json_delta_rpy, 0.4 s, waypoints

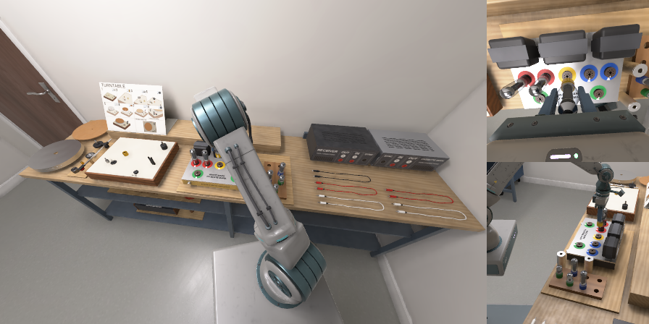R 613 161 195, 0 0 -100, -30 -95 0, 39. Base. Head -10 48. Camera 1 137 759, 66 -12 -74, -17 -99 0

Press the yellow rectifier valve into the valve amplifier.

{"arm": {"position": {"x": -0.1, "y": 1.8, "z": -11.9}, "rotation": {"roll": 0.1, "pitch": -0.1, "yaw": 0.1}, "grip": 0.26}, "base": {"forward": 0.1, "left": 0.0, "turn_left": -0.1}}
